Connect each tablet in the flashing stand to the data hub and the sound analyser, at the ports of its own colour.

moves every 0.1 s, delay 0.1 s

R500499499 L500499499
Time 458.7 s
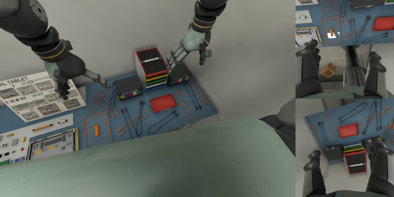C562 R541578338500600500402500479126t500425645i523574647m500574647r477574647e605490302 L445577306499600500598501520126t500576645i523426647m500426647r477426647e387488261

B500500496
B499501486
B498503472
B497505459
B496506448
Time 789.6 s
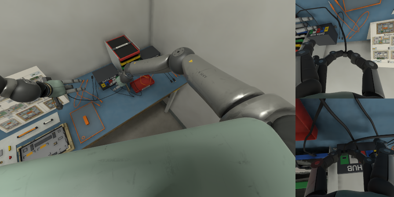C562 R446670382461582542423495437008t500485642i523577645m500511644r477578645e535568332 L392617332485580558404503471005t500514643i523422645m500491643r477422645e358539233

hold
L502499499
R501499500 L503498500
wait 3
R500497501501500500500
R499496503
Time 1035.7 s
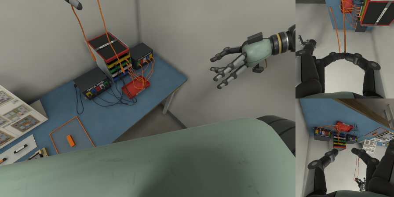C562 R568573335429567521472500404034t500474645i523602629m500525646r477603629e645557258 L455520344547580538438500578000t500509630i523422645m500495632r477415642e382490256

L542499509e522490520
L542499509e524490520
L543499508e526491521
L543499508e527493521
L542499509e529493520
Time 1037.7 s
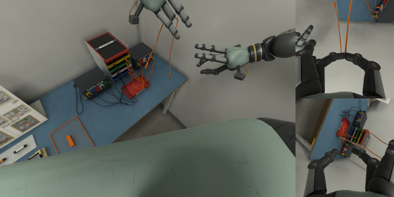C562 R561583338425563520438422509034t500474645i523602629m500525646r477603629e645555256 L516548360547580538438500578000t500509630i523422645m500495632r477415642e417491291

L498499498
hold
hold
hold
R498498499 L498499499
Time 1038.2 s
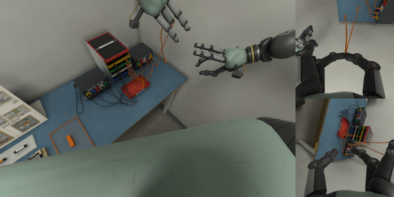C562 R560584338425563521439422516034t500474645i523602629m500525646r477603629e645556257 L516549359547580538438500578000t500509630i523422645m500495632r477415642e417491292

R497498498
L498499498
hold
hold
hold
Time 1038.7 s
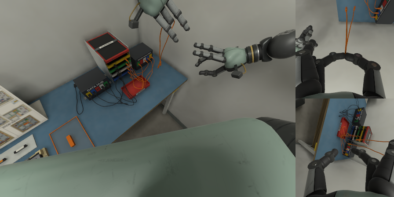C562 R560584338425563521439422516034t500474645i523602629m500525646r477603629e645556257 L516549359547580538438500578000t500509630i523422645m500495632r477415642e417492292

hold
hold
R499499499
hold
R498501499494505503500 L499505498
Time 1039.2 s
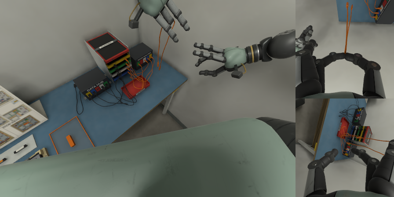C562 R560584338425563521439422516034t500474645i523602629m500525646r477603629e645556257 L516549359547580538438500578000t500509630i523422645m500495632r477415642e417491292

R494506501480517508500 L499517498
R492509503469525511500 L499526499
R491510503466527511500 L498529500e498512508
R491511503465528511500 L498530499e498512508
R491510502465528512500 L499530498e498513509
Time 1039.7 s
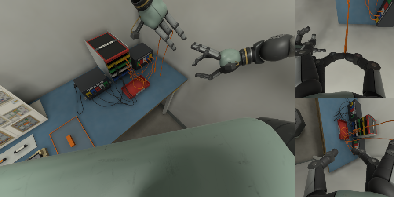C562 R557587340423561520462431562034t500474645i523602629m500525646r477603629e645555258 L516559360547580538438500578000t500509630i523422645m500495632r477415642e416496294

R491510502465527512500 L499528497e499514509
R490512503466526511500 L500527498e500514509
R485517504469524510500 L499526499e500513508
R479523506476519508500 L499520499
R475526506485512505500 L499512498
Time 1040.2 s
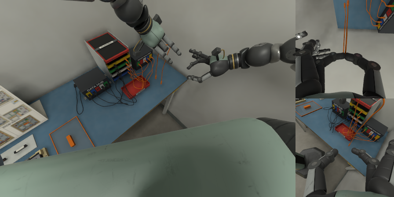C562 R551595342421558520513484598034t500474645i523602629m500525646r477603629e645554261 L516575360547580538438500578000t500509630i523422645m500495632r477415642e415503299

R474527506493506502500 L498505498
R472528506498502501500
R472529506 L499499499
R473528506
R475525506e489496534 Le501501501
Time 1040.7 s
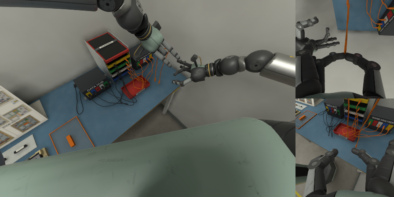C562 R537610346421558520524500597034t500474645i523602629m500525646r477603629e642547276 L516579359547580538438500578000t500509630i523422645m500495632r477415642e415505300

R479521504e489503528
R483517502e490505522
R489508502
R496502500
hold
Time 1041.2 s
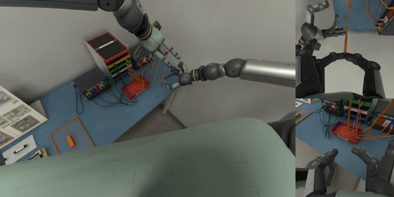C562 R527621349421558520524500597034t500474645i523602629m500525646r477603629e638547289 L516579359547580538438500578000t500509630i523422645m500495632r477415642e415504300

R499499498
hold
hold
hold
hold
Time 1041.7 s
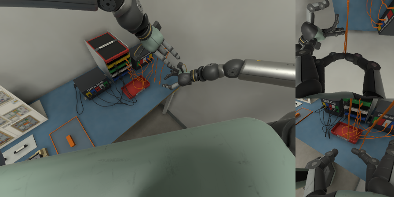C562 R527621349421558520525500597034t500474645i523602629m500525646r477603629e637547289 L516579359547580538438500578000t500509630i523422645m500495632r477415642e415505300

R497502504
R493505509
R487505510
R481503509
R478500507
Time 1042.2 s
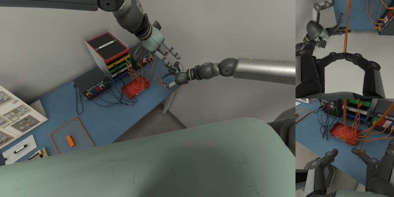C562 R523623352421558520524500597034t500474645i523602629m500525646r477603629e635547294 L516579359547580538438500578000t500509630i523422645m500495632r477415642e415505300

R479499505
R482499503
R487499502
R493499501
hold
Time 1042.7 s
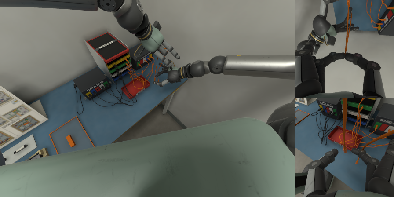C562 R514623355421558520524500597034t500474645i523602629m500525646r477603629e629548303 L516579359547580538438500578000t500509630i523422645m500495632r477415642e415505300

hold
hold
hold
hold
hold
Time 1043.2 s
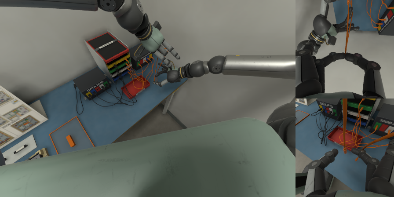C562 R514623355421558520525500597034t500474645i523602629m500525646r477603629e629548304 L516579359547580538438500578000t500509630i523422645m500495632r477415642e415504300

hold
hold
hold
R497500500t500502500m500499500
R496501501t500505500m500496500
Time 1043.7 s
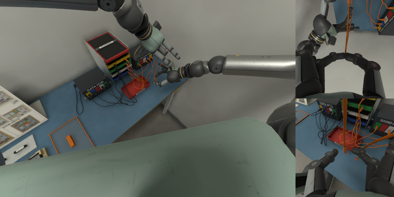C562 R514623355421558520525500597034t500474645i523602629m500525646r477603629e629548304 L516579359547580538438500578000t500509630i523422645m500495632r477415642e415505300

R497501501t500506500
Rt500506500m500495500
Rt500506500m500495500
Rt500506500
Rt500506500m500495500
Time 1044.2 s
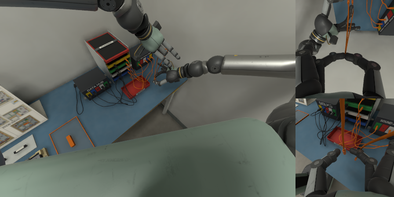C562 R513624356421557520525500597021t500481645i523602629m500519646r477603629e628548305 L516579359547580538438500578000t500509630i523422645m500495632r477415642e415505300

Rt500506500m500495500
Rt500506500
Rt500505500m500495500
Rt500506500m500495500
Rt500506500m500495500
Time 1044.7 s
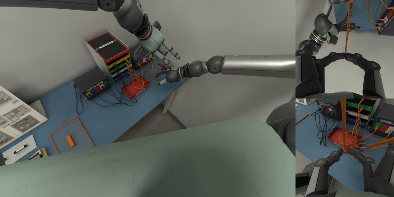C562 R513624356421558520525500597007t500488645i523602629m500513647r477603629e628548305 L516579359547580538438500578000t500509630i523422645m500495632r477415642e415505300

Rt500504498m500495498
Rt500510496i500496503m500485494r500497503
Rt500515493i500494505m500477489r500494505
Rt500516492i500494505m500476488r500494505
Ri500494505r500494505
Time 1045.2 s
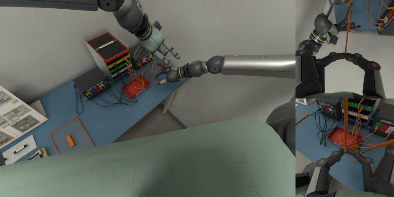C562 R513624356421558520525500597003t500491645i523599632m500512647r477599632e628548305 L516579359547580538438500578000t500509630i523422645m500495632r477415642e415505300

Ri500494505r500494505
Ri500493505r500494505
Ri500493504r500494504
hold
Ri500494504r500497502
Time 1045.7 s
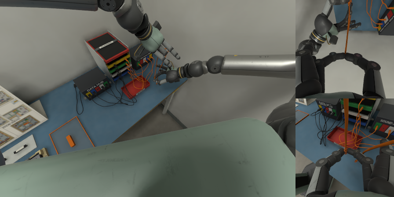C562 R513624356421558520525500597003t500491645i523589640m500512647r477590639e628548305 L516579359547580538438500578000t500509630i523422645m500495632r477415642e415505300

Ri500493504r500495503
R499498499 L498499498
R499497499500499499500 L492502497
R499494499500498498500 L485505497
R498491498500497497500i500497501r500498501e497490505 L477509496499500501500
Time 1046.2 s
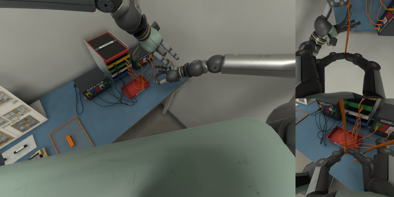C562 R513624356421558519524500597003t500491645i523581644m500512647r477585642e627548305 L514580359547580538438500578000t500509630i523422645m500495632r477415642e414505299

R498489498500496496500e495489505 L470511495
R499488499500495495500 L467513494499500501500
R500488499499495494500i500498501r500498501 L466513495499499502500e478505491
R500488499499495495500 L466513495e479504490
R499488498499495495500 L465514494499500502500
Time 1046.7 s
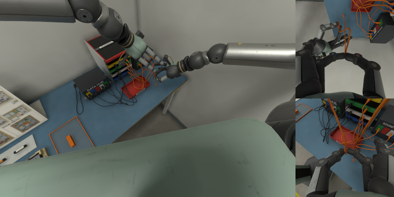C562 R513618356425565513515499599003t500491645i523578645m500512647r477583643e626543307 L498587357545581537437500578000t500509630i523422645m500495632r477415642e403508295

R499488498499494495500r500498501 L465514494499500502500
R499487499499494495500 L465514495499500502500t500494496
R499489498499495496500 L468513495499500502500t500500498i500494497m500503496r500496497
R499490498500496496500 L472511495t500512499i500484491m500488498r500491494
R500492499500497497500 L479508496499500501500t500520501i500482489m500479499r500485489
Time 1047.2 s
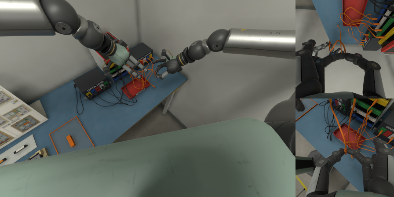C562 R513613355430571504505500600003t500491645i523577645m500512647r477581644e624538310 L480594354542583535437499578000t500509629i523420644m500494631r477413641e391512288

R500494499500498498500 L486506497t500520500i500483489m500477500r500486489e494501495
L493503498i500487491m500485500r500492493
L497499500t500507499r500495496
L495495503m500498500
L490491507
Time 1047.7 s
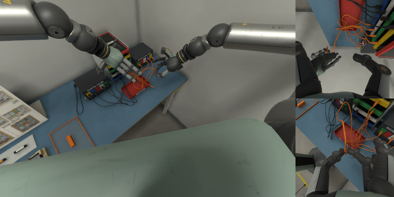C562 R513611355431573502503499600003t500491645i523577645m500512647r477581644e622536311 L474596354542584534437499578039t500529628i523398630m500472630r477398630e386513285

L484487512i500498498
L479484516
L476482518
L476482519
L477482518
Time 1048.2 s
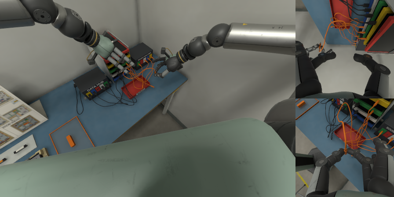C562 R513611355431573502503499600003t500491645i523577645m500512647r477581644e623536311 L464589362542584534437499578040t500530629i523399631m500472631r477397629e384512282

L480484515
L485488511
L490492507
L495496503
hold
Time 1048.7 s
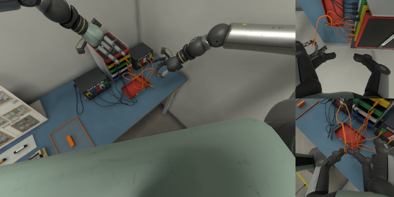C562 R513611355431573502503499600003t500491645i523577645m500512647r477581644e623536311 L456582369542584534437499578040t500530629i523399631m500472631r477397629e384510280

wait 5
Lt500501502m500498502
Lt500511511m500489510
Lt500528517m500472516
Lt500537515m500465514
Lt500535507m500470507
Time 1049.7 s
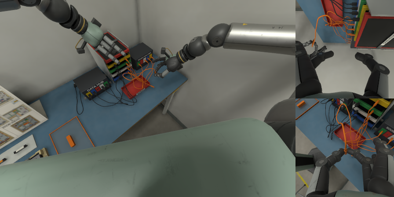C562 R513611355431573502503499600003t500491645i523577645m500512647r477581644e623536311 L456582369542584534437499578061t500539638i523399631m500460640r477397629e384510281

Lt500523500m500479500
Lt500512498
hold
hold
R498495499505496499500 L504502496503504502500t500497500i500499498m500505500e502497500
